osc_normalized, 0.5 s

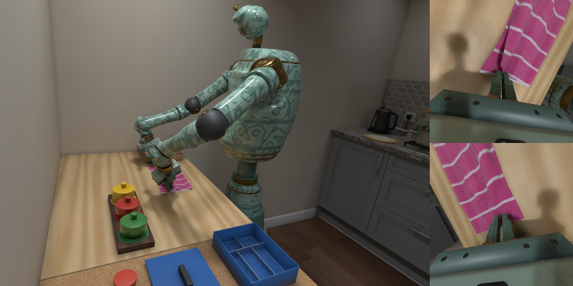R 451 -132 27, -37 21 -91, 93 11 -36, 7. L 368 137 25, -17 -41 -90, -80 -48 37, 4. Base. Camera 351 1154 537, -15 -95 -28, -99 12 10

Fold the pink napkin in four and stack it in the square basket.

[0.061, 0.005, -0.001, 0.001, 0.001, 0.011, 0.57, 0.056, 0.038, 0.001, 0.008, 0.001, 0.000, 0.58, 0.000, 0.000, 0.000]
